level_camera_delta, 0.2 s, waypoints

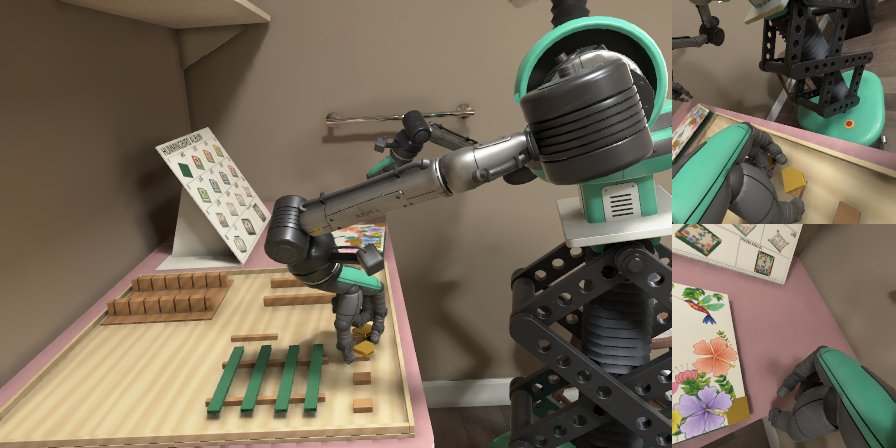R 94 327 1359, 1 100 1, -67 0 74, 5, tips 15 32 125, 16 61 126, 6 44 74, -10 40 66, -22 39 60. L 13 364 711, 1 100 3, -62 3 -78, 29, tips 15 -16 124, 15 -76 125, 6 -44 74, -10 -40 66, -22 -39 59. Base. Camera 385, -2 26 97, 100 7 0

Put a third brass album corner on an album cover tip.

R500501501500500500501t500500500i499500500m500500500l500500500 L501505500500500499498t500498500i500500500m500500500r500500500l500500500 B500500500
